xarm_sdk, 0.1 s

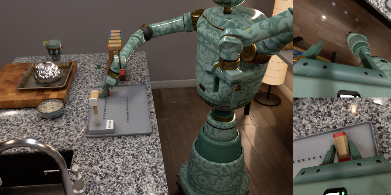R 633 -225 22, 48 -14 -87, -28 -96 1, 42. L 297 402 273, 0 0 -100, 0 -100 0, 110. Base. Camera 869 1189 837, -28 -81 -52, -94 34 -2
right.set_servo_cartesian([633.5, -224.5, 21.7, 179.6, -29.8, -15.8])
right.set_gripper_position(321)
left.set_servo_cartesian([297.0, 402.1, 272.9, -180.0, 0.2, 0.0])
left.set_gripper_position(850)
base.move(0.0, 0.0, 0.0)

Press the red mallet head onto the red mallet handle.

right.set_servo_cartesian([633.2, -224.8, 21.9, 179.6, -29.8, -15.8])
left.set_servo_cartesian([296.9, 402.0, 273.0, -180.0, 0.2, 0.0])
base.move(0.0, -0.1, 0.0)
